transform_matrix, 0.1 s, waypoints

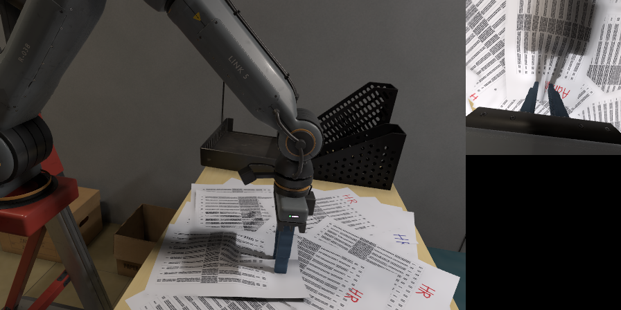R 640 35 764, 0 0 -100, -14 99 0, 25. Camera 621 -510 1225, -15 90 -40, 98 19 6
matrix: -0.990 -0.144 0.002 0.640 -0.144 0.990 0.002 0.035 -0.002 0.002 -1.000 0.764; gripper: 0.025

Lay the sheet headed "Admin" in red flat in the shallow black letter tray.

matrix: -0.990 -0.140 0.002 0.642 -0.140 0.990 0.000 0.036 -0.002 -0.001 -1.000 0.761; gripper: 0.016
